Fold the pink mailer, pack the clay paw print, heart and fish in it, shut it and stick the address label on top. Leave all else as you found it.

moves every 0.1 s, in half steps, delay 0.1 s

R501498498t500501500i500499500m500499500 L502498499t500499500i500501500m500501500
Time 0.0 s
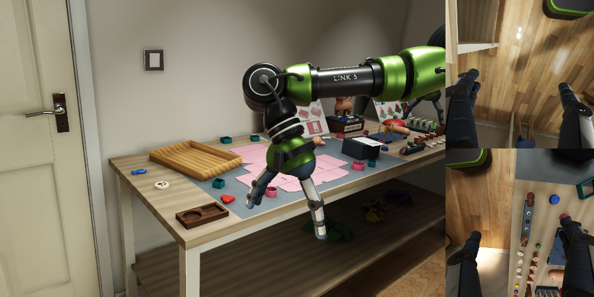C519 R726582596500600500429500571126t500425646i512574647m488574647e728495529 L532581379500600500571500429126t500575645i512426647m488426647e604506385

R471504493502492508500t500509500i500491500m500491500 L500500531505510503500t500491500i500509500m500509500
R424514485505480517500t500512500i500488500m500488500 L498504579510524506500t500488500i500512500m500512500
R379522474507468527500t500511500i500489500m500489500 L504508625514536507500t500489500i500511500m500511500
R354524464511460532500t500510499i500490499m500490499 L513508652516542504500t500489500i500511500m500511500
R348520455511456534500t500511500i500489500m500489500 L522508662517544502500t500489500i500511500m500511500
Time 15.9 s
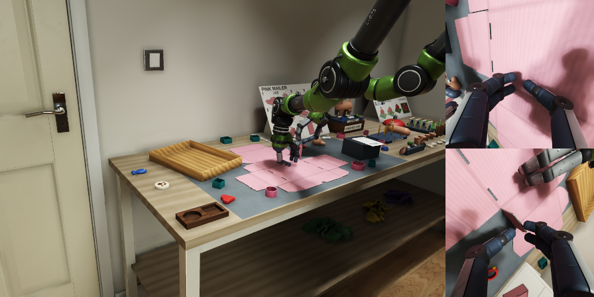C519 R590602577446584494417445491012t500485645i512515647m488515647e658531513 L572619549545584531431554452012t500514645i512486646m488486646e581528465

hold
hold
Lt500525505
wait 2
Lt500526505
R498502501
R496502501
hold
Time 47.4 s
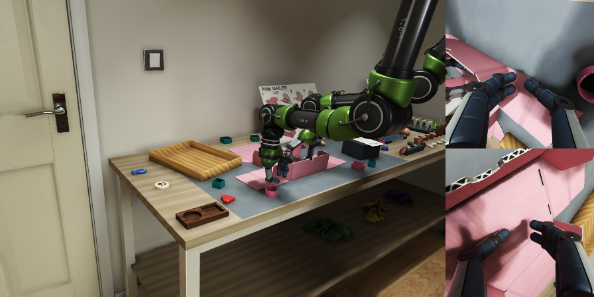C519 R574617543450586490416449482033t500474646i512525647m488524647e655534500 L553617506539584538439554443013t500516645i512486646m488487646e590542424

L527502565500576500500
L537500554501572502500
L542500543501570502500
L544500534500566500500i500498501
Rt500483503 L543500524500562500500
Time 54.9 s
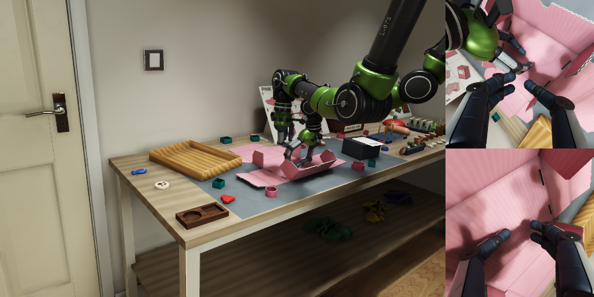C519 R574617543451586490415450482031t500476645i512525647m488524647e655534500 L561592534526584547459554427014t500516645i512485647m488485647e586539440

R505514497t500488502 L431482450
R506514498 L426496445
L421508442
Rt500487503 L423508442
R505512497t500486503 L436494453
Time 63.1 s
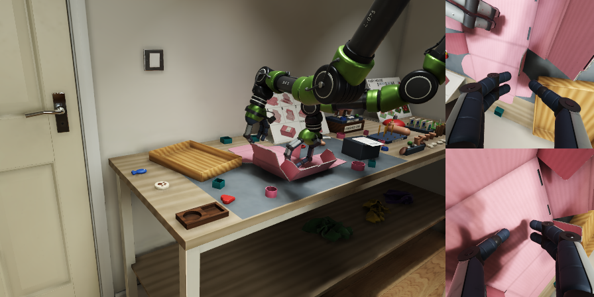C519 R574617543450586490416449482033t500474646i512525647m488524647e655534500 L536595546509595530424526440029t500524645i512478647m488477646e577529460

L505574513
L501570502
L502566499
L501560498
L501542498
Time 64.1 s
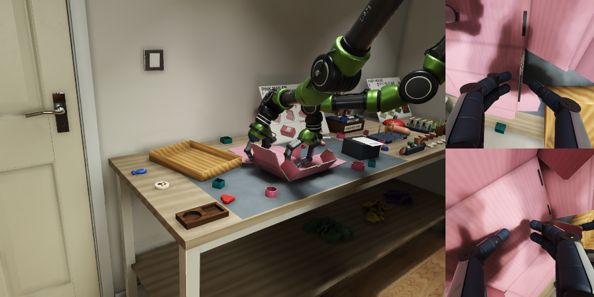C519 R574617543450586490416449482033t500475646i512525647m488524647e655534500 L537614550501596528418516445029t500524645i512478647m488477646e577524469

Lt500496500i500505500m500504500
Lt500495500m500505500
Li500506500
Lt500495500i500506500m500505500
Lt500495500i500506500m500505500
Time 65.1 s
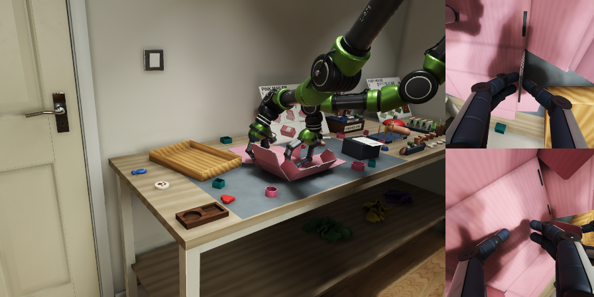C519 R574617543450586490416449482033t500475646i512525647m488524647e655534500 L537614550501596528418516445005t500512645i512491647m488489647e578524469

Lt500497500m500505500
Lt500501500i500501499m500505500
Rt500481502 Lt500497498i500504498m500501499
Lt500493497i500507497m500502498
Lt500489495i500508496m500504497
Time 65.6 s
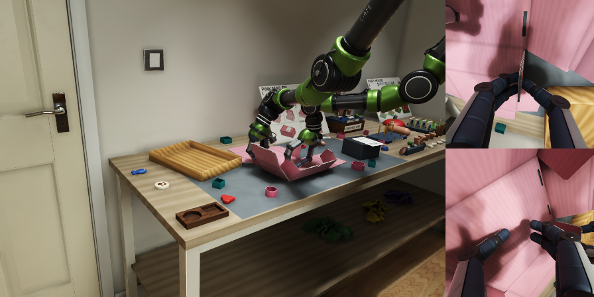C519 R574617543450586490416449482033t500475646i512525647m488524647e655534500 L537614550501596528418516445000t500511646i512493647m488493647e578524469

Lt500490496
Li500508496
Lt500492497
Li500509497
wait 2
L503494495
L508488490503500503500
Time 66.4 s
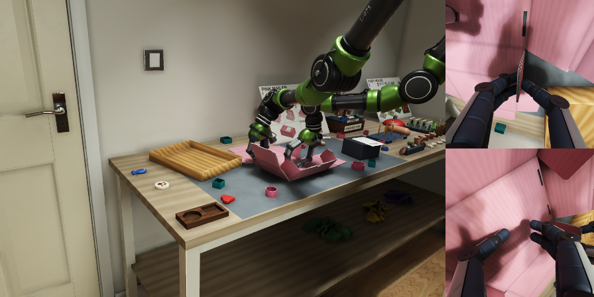C519 R574617543450586490416449482033t500474645i512525647m488524647e655534500 L537614550501596528418516445000t500509645i512494647m488493646e578524469

L512482482505500503500
L519478477505500505500
L523478471507502504500
L526480466508502506500
L529484461508500506500
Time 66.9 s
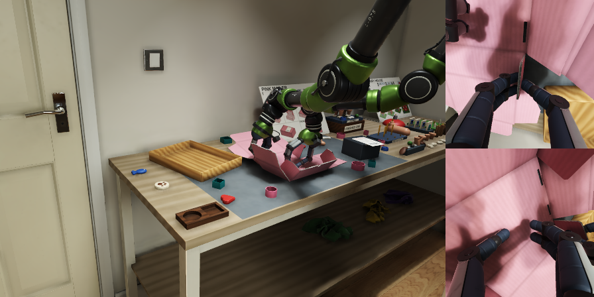C519 R574617543450586490416449483033t500474645i512525647m488524647e655534500 L540611547498595532417516446000t500509645i512494648m488493646e581529461

L530488457505500505500
L530494457505500505500
L530500457505500505500
L530508457507500504500
L531514459507500504500
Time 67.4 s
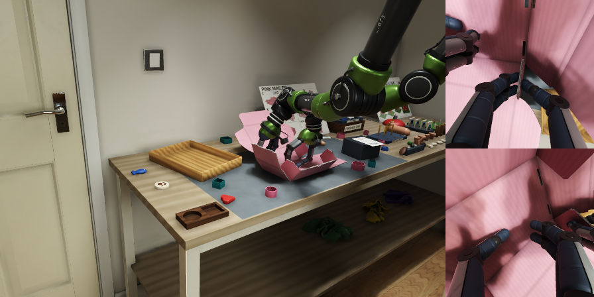C519 R574617543450586490416449483033t500474645i512525647m488524647e655534500 L545609540494593537417516447000t500509645i512494648m488493646e586536449

L527518462505500505500
L524520467505500505500
L520520472
L517520477503500503500
L512516482
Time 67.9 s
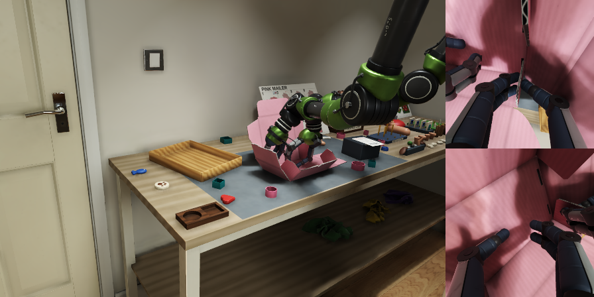C519 R574617543450586490416449482033t500474645i512525647m488524647e655534500 L549611534491591541416516448000t500509645i512494648m488493646e590539439

Li500509495m500504499
hold
hold
hold
R510500499t500473501i500508500m500508500
R513482503t500462498i500516500m500517500
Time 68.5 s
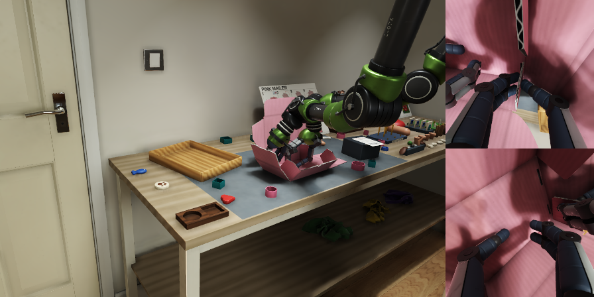C519 R574617543450586490416449482033t500474645i512525647m488524647e655534500 L550613532490590542416515448000t500509645i512494647m488492646e591540437

R516460504500502500500t500451494i500524500m500524500
R518440506t500445488i500527499m500527499
R518428506t500453485i500526499m500525499
R514418505501496502500t500475493i500524500m500524500
R514422498507474496500t500504506
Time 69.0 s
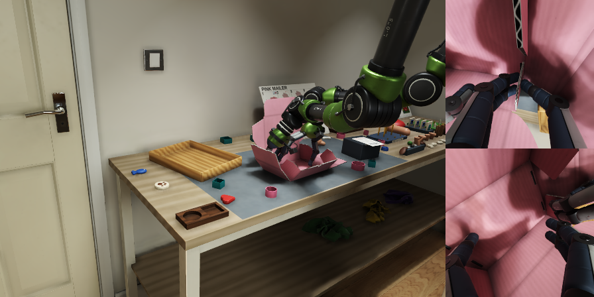C519 R576609545450586490415449483121t500417637i512555647m488554647e659536498 L550613533490590541416515448000t500508645i512494647m488492646e591540437

R514428492514450490500t500514510i500510500m500510500
R519438485523432486500t500516509i500505499m500506499
R524442479531424486500
R528448474540424485500t500504502m500502500
R532454473546424486500i500501500
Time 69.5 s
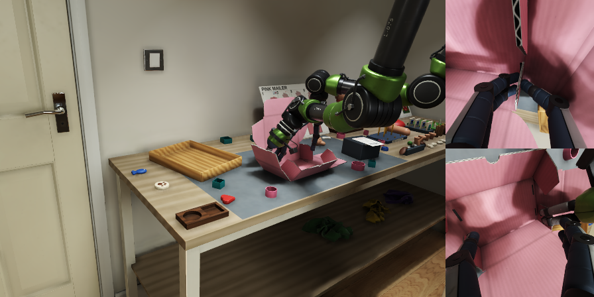C519 R580595543460590485423458452126t500423644i512573647m488573647e661537495 L550612532490591541416515448000t500508645i512494647m488492646e591540437

R530474482543420483500
R528496497540414479500
R531512508538410478500
R537522515538408478500
R545526521537406482500
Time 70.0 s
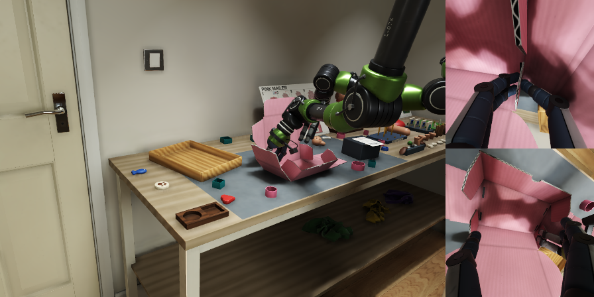C519 R586591541477597494460485409126t500425645i512574647m488574647e668540488 L550612532490591541416515448000t500508645i512494647m488492646e591540437

R553528528536406488500
R563528535534404495500
R564528539531410500500
R549520530523434502500
R528510520
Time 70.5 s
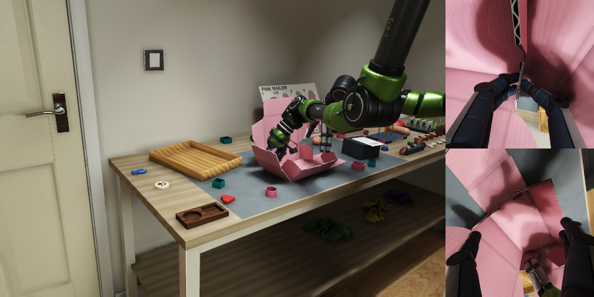C519 R596597547485599505524509403126t500425645i512574647m488574647e682542481 L550612532491591541416515448000t500508645i512494647m488492646e591540437

hold
hold
hold
hold
hold
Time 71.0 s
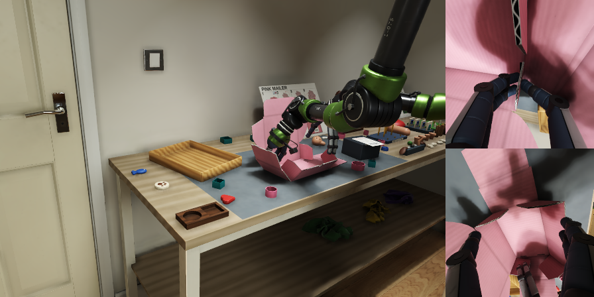C519 R599598549483598509539515409126t500425645i512574647m488574647e686542479 L550612532490591541416515448000t500508645i512494647m488492646e591540437

Ri500506497m500506497 Li500510496m500506498
Ri500507497m500507497
Ri500507497m500507497
Ri500507496m500507496
Ri500507496m500507496
Ri500507496m500507496
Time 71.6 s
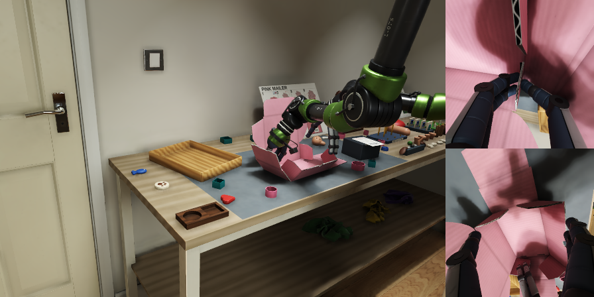C519 R599598550483598509539515409126t500425645i512581643m488582644e686543479 L550612532490591541416515448000t500508645i512494647m488492646e591540437

Ri500507496m500507496
Ri500506497m500507496
Ri500505497m500506496
Ri500504497m500506495
Rm500505496
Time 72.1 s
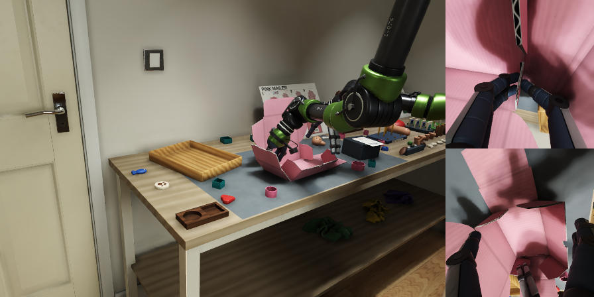C519 R599598550483598509539515409126t500425645i512591638m488592638e686543479 L550612532490591541416515448000t500508645i512494647m488492646e591540437

Rm500506495
Ri500501500m500503498
Rm500502498
Rm500501499
hold
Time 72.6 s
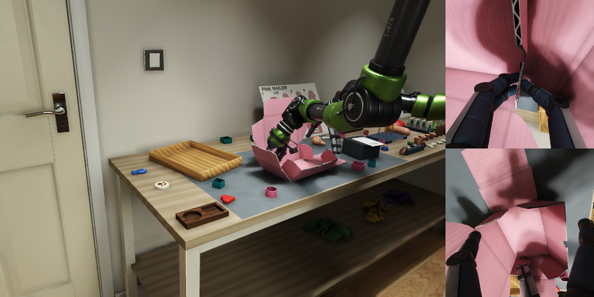C519 R599598550483598509539515409126t500425645i512594636m488598633e686543479 L550612532490591541416515448000t500508645i512494647m488492646e591540437

Ri500500499m500500501
R499498498i500501499
Ri500500499m500501500
Ri500500501m500502498
hold
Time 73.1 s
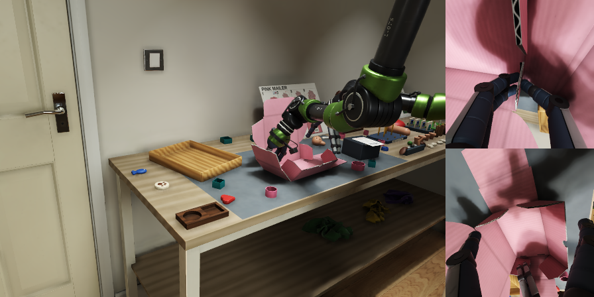C519 R599598549483598509539515409126t500425645i512594636m488599632e686543479 L550612532490591541416515448000t500508645i512494647m488492646e591540437

hold
R503514497500498500500i500500499m500504496 Lt500488495i500515493m500510495
R503528497i500503497m500504496 Lt500481490i500521489m500516492
R505540497i500505496 Lt500479488i500522488m500517491
R505542497502498499500m500504496
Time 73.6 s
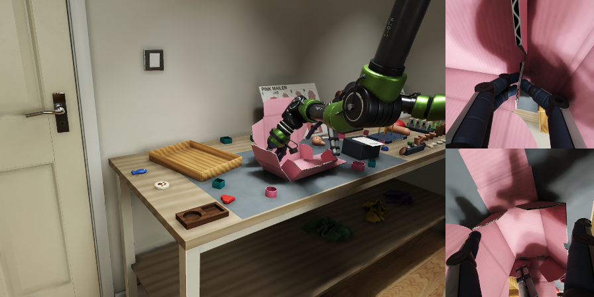C519 R599600549483598509539515409126t500425645i512593637m488599633e686543479 L550613532490591541416515448000t500508645i512494647m488493646e591540437

R503538497i500506495m500505496 Lt500480489
R503532497i500503498
R501526498
R501522498m500502498
R501520498t500502501i500499500
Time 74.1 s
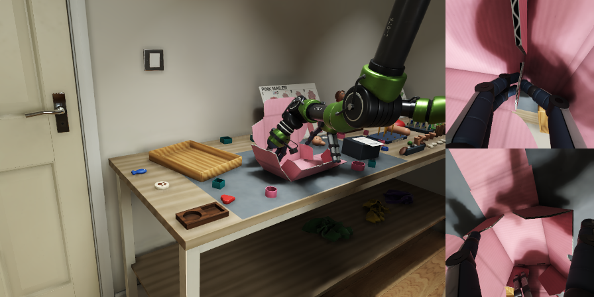C519 R600607549483598510540516410126t500423645i512598634m488601630e686542479 L550613532491591541416515448000t500507644i512494647m488493646e591540437

Rt500504502i500498501
R501514498496500499500t500508504i500496502
Rt500511506i500497502
Rt500515506
R503512497t500518506
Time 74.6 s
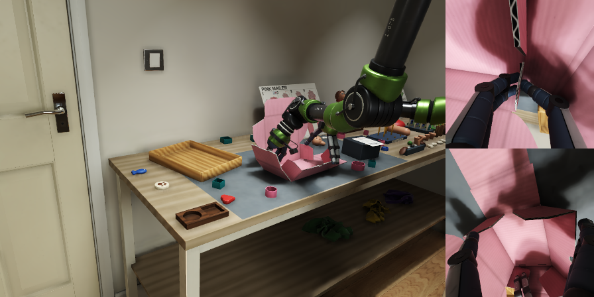C519 R600607549481598512540519410126t500422645i512594636m488599632e687542478 L550613532491591541416515448000t500507644i512494647m488493646e591540437

hold
Rt500504501i500498501
Rt500493497i500486508m500496503
Rt500491496m500488509
Rt500498499i500483509m500492506
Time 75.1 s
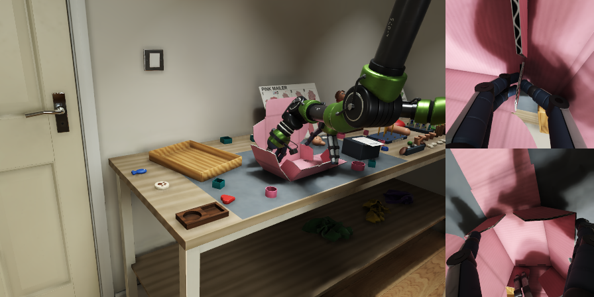C519 R600608549481598512540519410126t500422644i512588639m488596635e687543478 L550613532490590542416515448000t500507644i512494647m488493646e591540437

Rt500504500i500483507m500495503 L501502498
Ri500482507m500501500
Ri500482506m500503498
Ri500482505m500503498
Ri500486503
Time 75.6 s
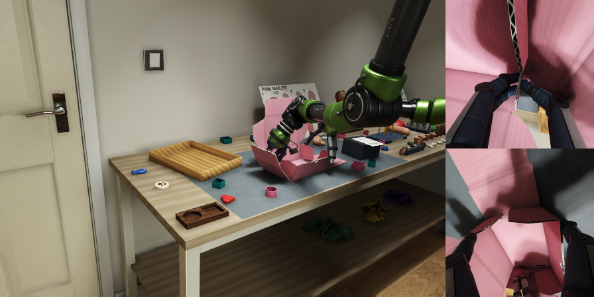C519 R600608549482598511540517410126t500419641i512565650m488590640e686543478 L550613532491591541416515448000t500507644i512494647m488493646e591540437

Ri500494501
hold
hold
Rt500518505i500502497
Rt500523507i500504497m500497501
Rt500526507m500494503
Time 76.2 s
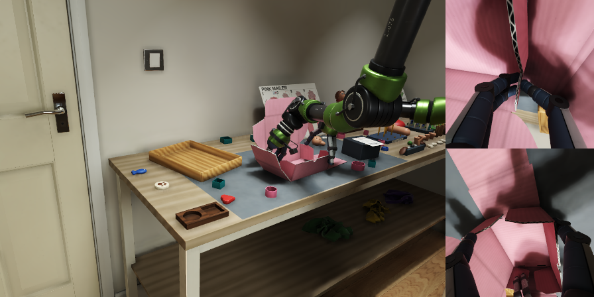C519 R600608549482598511540517410126t500421642i512558651m488590639e687543478 L550613532491591541416515448000t500507644i512494647m488493646e591540437

Rt500526506m500493504
Rt500526504i500501499m500490505
Rt500523503m500491504
Rt500517502i500501498 Lt500481490i500522487m500517492
Rt500509502m500494502
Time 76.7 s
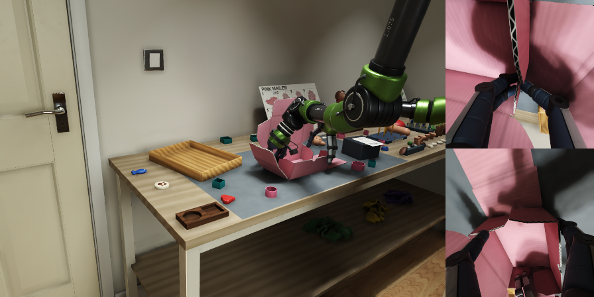C519 R599607550481597512540519410113t500440647i512563647m488579645e687542478 L551613532490590542416515448000t500507644i512494647m488493645e591540437

Rt500501501m500494501
Rt500493499m500494501
Rt500488498m500494501
Rt500486497m500493501
Rt500491497m500493501
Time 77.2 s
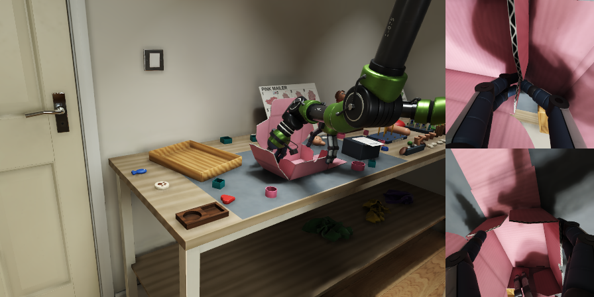C519 R600608549481598512540518410117t500432645i512563646m488570647e687543478 L550613532490590541416515448000t500507644i512494647m488493646e591540437

Rt500499500m500492501
Rt500512503m500491501
Rt500517505m500490501
Rt500521506m500489501
Rt500525505m500489501
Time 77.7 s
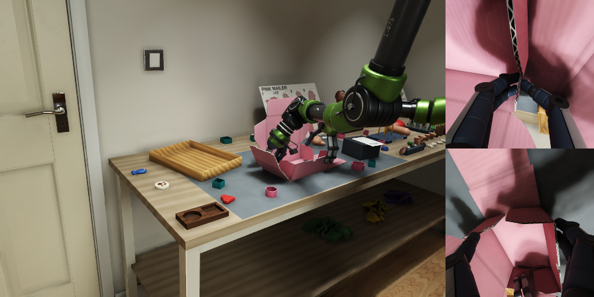C519 R600608549482598511540518410118t500426643i512563646m488561648e687543478 L550613532491591541416515447000t500508644i512495647m488493646e590540437

Rt500526504m500490500
hold
hold
hold
hold
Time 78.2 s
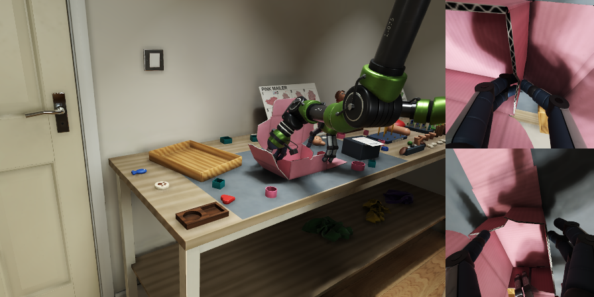C519 R599607550481597512540519410100t500441647i512563646m488553648e687542478 L550613532490590542416515448000t500507644i512494647m488493646e591540437

hold
Rt500486498m500496499
Rt500480495m500497498
Rt500477493
Rt500481493m500497498
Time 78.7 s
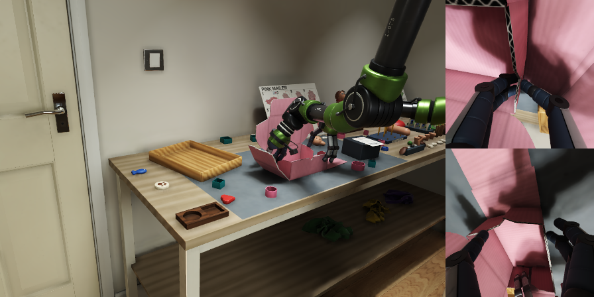C519 R600607549481598512540519410107t500433645i512563646m488551647e687542478 L550613532490590541416515448000t500508644i512494647m488493646e591540437

Rt500492498m500495499
Rt500507504m500494500
Rt500520508m500495502
Rt500526509m500495503
Rt500526507m500495503
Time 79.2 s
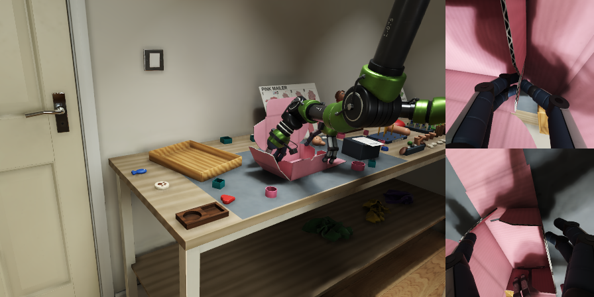C519 R600609549483598510540516410118t500421642i512563646m488549646e686543479 L550613532491591541416515447000t500508644i512495647m488493646e591540437

Rt500526506m500495503
Rt500523504m500495501
Rt500521503m500495499 Lt500482491i500523487
Rt500516501m500499498
hold
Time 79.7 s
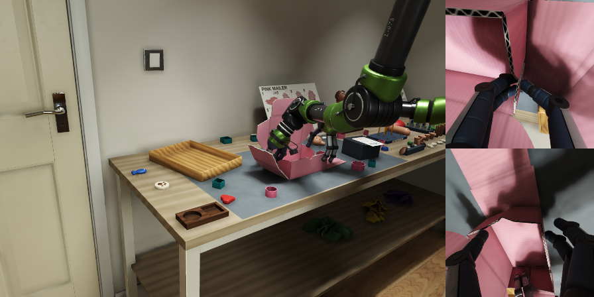C519 R599607550481598512540519410101t500438647i512563646m488549648e687542478 L550613532490590541416515448000t500508644i512494647m488493646e591540437

Rt500484497m500503498
Rm500503498
Rm500503498
Rm500502499
Rm500499501
